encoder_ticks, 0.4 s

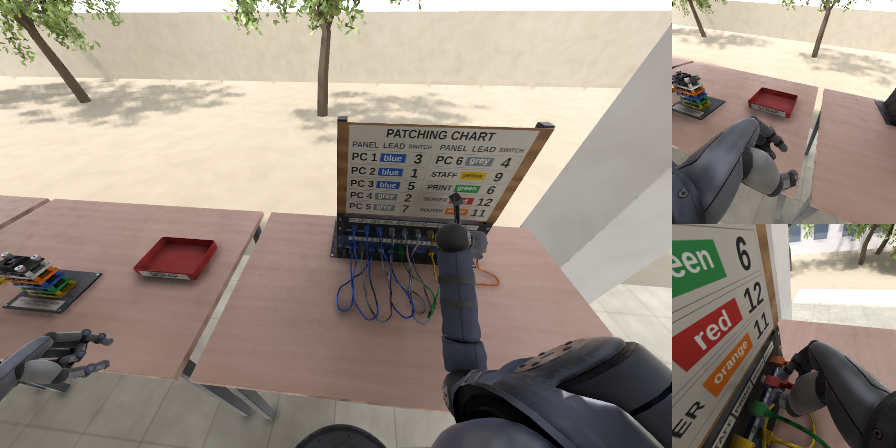R joints 6 13 28 115 -30 -88 95, 437 -572 964, 58 -30 -76, -46 -89 0, 8, tips 15 31 124, 16 62 125, 7 46 63, -10 43 56, -22 42 51. L joints -16 47 24 119 76 -63 27, 444 333 993, 9 -63 -77, -99 -14 0, 18, tips 15 -24 124, 15 -70 125, 6 -43 74, -10 -40 66, -22 -39 60. Torso joints 753. Base. Head -22 42. Camera 128 -32 1471, 69 -28 -67, -37 -93 0
2118,2191,2368,3353,1712,1050,3134,8,15,31,124,16,62,125,7,46,63,-10,43,56,-22,42,51,1861,2582,2323,3403,2911,1336,2359,18,15,-24,124,15,-70,125,6,-43,74,-10,-40,66,-22,-39,60,753,0,0,2048,1798,2525

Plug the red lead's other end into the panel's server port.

2109,2186,2369,3364,1710,1053,3137,9,15,30,124,16,64,125,7,45,66,-10,42,60,-22,41,54,1860,2581,2324,3404,2912,1336,2358,18,15,-24,125,15,-69,125,6,-43,74,-10,-40,66,-22,-40,59,753,0,0,2048,1799,2525
